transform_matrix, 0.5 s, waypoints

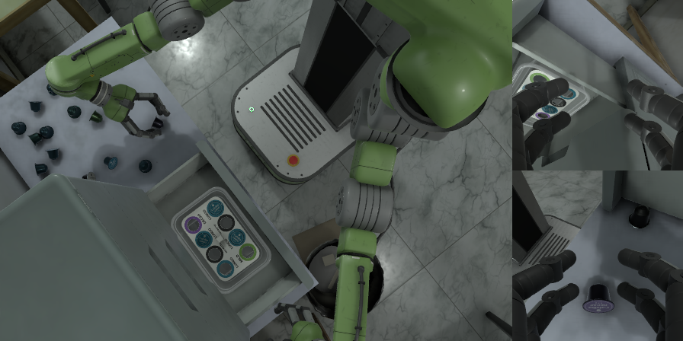R 429 -161 43, -36 67 -65, 88 48 1, 38, tips 18 -27 147, 18 27 146, -18 27 147, -18 -27 146. L 491 423 187, 24 -31 -92, 79 61 1, 53, tips 19 34 146, 18 -35 146, -18 -35 146, -18 35 147. Base. Camera 371 178 1230, -5 -6 -100, -78 63 0
right matrix: -0.316 0.876 -0.364 0.429 0.567 0.482 0.668 -0.161 0.760 0.005 -0.649 0.043; gripper: 0.038; thumb: 0.018 -0.027 0.147; index: 0.018 0.027 0.146; middle: -0.018 0.027 0.147; ring: -0.018 -0.027 0.146
left matrix: -0.559 0.793 0.242 0.491 0.731 0.610 -0.305 0.423 -0.390 0.007 -0.921 0.187; gripper: 0.053; thumb: 0.019 0.034 0.146; index: 0.018 -0.035 0.146; middle: -0.018 -0.035 0.146; ring: -0.018 0.035 0.147
base: 0.000 0.000 0.000

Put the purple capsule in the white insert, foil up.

right matrix: -0.302 0.887 -0.349 0.429 0.575 0.462 0.675 -0.163 0.760 0.003 -0.650 0.020; thumb: 0.018 -0.026 0.147; index: 0.018 0.026 0.146; middle: -0.018 0.026 0.147
left matrix: -0.560 0.793 0.242 0.491 0.731 0.610 -0.307 0.423 -0.390 0.005 -0.921 0.186; gripper: 0.054; thumb: 0.019 0.035 0.147; ring: -0.018 0.036 0.146
